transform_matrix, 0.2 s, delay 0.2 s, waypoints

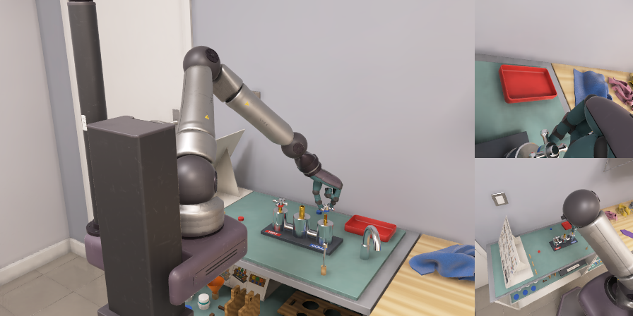R 564 -102 152, 0 -1 -100, 71 -71 0, 8, tips 15 30 124, 15 61 126, 7 45 63, -10 42 56, -22 42 51. Base. Camera -608 -609 724, 77 56 -32, 58 -81 -1
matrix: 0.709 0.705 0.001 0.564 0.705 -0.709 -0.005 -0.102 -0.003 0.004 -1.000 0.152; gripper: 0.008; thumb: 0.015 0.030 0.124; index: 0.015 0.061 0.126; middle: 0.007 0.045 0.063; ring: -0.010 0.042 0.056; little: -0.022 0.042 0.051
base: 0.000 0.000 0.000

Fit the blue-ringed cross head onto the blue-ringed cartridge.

matrix: 0.715 0.699 -0.001 0.563 0.699 -0.715 0.002 -0.102 0.001 -0.002 -1.000 0.149; gripper: 0.000; thumb: 0.016 0.044 0.120; index: 0.018 0.046 0.121; ring: -0.010 0.043 0.056; little: -0.021 0.042 0.052
